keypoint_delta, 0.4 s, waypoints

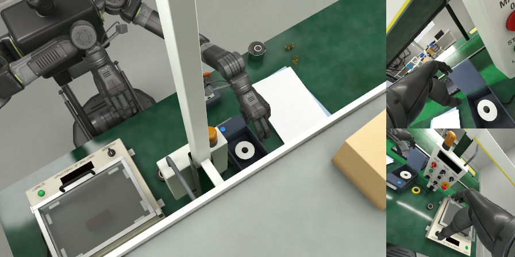R -289 1000 570, 0 100 0, 52 0 -85, 96, tips 15 -12 123, 21 106 124, 4 106 125, -13 107 122, -28 104 102. L 115 1146 514, 18 94 -29, -49 34 80, 77, tips 15 -1 125, 24 -92 126, 6 -93 126, -10 -40 66, -21 -39 59. Camera 1401, -7 91 41, 100 8 0

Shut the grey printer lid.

R500500500500500500500500500 L500500500490507516509494484t500513499i498488499m497487500r497446556l495460547
